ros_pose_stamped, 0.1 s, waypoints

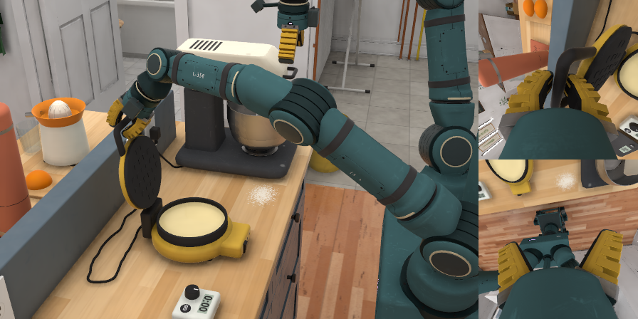R 438 -157 431, 0 0 -100, 0 -100 0, 87. L 786 32 294, 62 -1 -79, -79 0 -62, 18. Camera 229 1070 854, 23 -84 -49, -97 -26 0
right_pose: {position: {x: 0.4376, y: -0.1566, z: 0.4307}, orientation: {x: -1.000, y: 0.000, z: 0.000, w: 0.000}}
right_gripper: {position: 0.0870}
left_pose: {position: {x: 0.7863, y: 0.0316, z: 0.2944}, orientation: {x: -0.666, y: 0.671, z: -0.232, w: 0.229}}
left_gripper: {position: 0.0179}

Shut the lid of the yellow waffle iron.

left_pose: {position: {x: 0.7769, y: 0.0315, z: 0.2949}, orientation: {x: -0.670, y: 0.667, z: -0.231, w: 0.229}}
left_gripper: {position: 0.0162}
